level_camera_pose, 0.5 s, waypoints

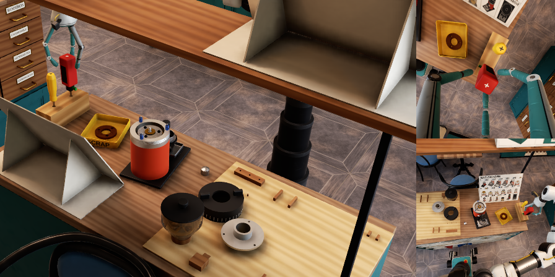R -421 945 1732, 0 100 0, -81 0 59, 68, tips 0 -41 199, 35 20 199, -34 20 199. Base. Camera 1991, 4 58 81, 100 -6 0
R395736683500600500419500559068t500500500i500500500m500500500 B500500500

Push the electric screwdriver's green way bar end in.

R395758683500600500420500560072t500499500i502502500m498502500 B501500500
